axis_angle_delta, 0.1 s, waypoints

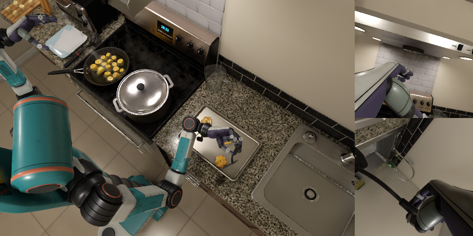R 474 -406 1196, -42 -90 13, 91 -41 5, 16, tips 14 32 121, 22 61 123, 6 64 122, -8 29 64, -17 31 57. L 321 383 1501, 50 -76 -43, -86 -34 -39, 93, tips 15 10 122, 21 -103 119, 4 -105 123, -13 -106 119, -28 -102 98. Camera 183 -440 2108, 26 32 -91, 64 -76 -8

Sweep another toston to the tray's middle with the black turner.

right position: -0.1 0.0 -0.1; rotation: -0.64 0.09 0.76 0.3; gripper: 0.1; thumb: 0.4 2.4 -1.0; index: -0.1 -1.6 -0.5; middle: 0.0 -0.6 -0.2; ring: 0.0 -0.1 -0.1; little: 0.1 0.0 0.1
left position: 0.0 0.0 0.1; rotation: -0.98 -0.21 0.00 0.5
